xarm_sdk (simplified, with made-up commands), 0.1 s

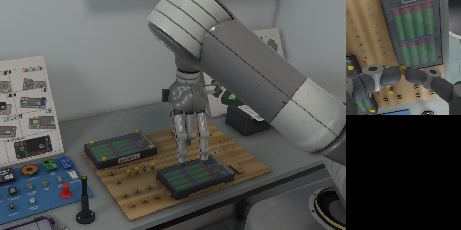R 544 59 132, -3 1 -100, -97 22 3, 4, tips 0 -15 158, 30 96 176, 0 12 161, -30 96 176. Camera -261 594 720, 75 -47 -47, -49 -87 7
arm.set_servo_cartesian([544.2, 58.8, 131.7, 178.2, 0.5, -103.0])
arm.set_gripper_position(22)
arm.move_thumb(0.0, -15.1, 158.3)
arm.move_index(30.3, 95.8, 175.6)
arm.move_middle(0.0, 12.1, 160.6)
arm.move_ring(-30.3, 95.9, 175.6)

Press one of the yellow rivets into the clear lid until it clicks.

arm.set_servo_cartesian([511.7, 12.2, 125.6, 177.9, 0.1, -103.0])
arm.set_gripper_position(0)
arm.move_thumb(0.0, -7.4, 153.9)
arm.move_index(30.3, 95.0, 176.2)
arm.move_middle(0.0, 0.1, 154.2)
arm.move_ring(-30.3, 95.1, 175.9)
